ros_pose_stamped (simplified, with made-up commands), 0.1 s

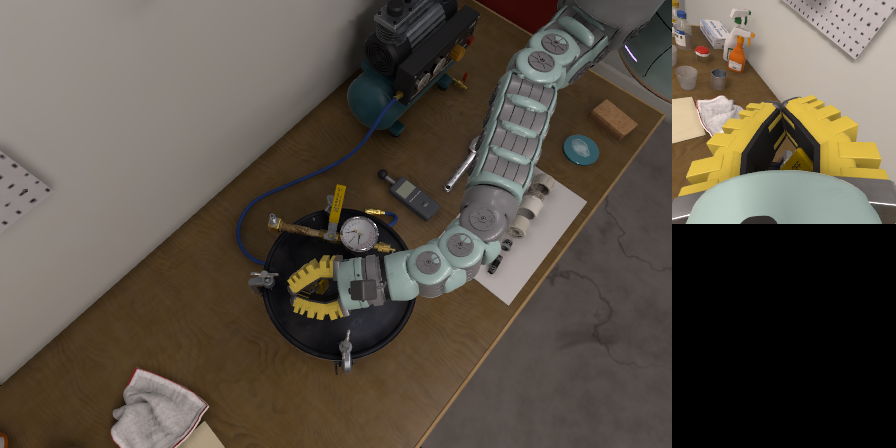R 772 386 508, 98 0 -21, 10 -87 49, 0. Camera 736 534 1112, -4 -38 -92, -99 11 0
pose: {position: {x: 0.7719, y: 0.3857, z: 0.5075}, orientation: {x: 0.751, y: 0.200, z: 0.608, w: 0.163}}
gripper: {position: 0.0000}

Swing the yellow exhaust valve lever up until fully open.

pose: {position: {x: 0.7718, y: 0.3861, z: 0.5073}, orientation: {x: 0.751, y: 0.200, z: 0.608, w: 0.163}}
gripper: {position: 0.0400}
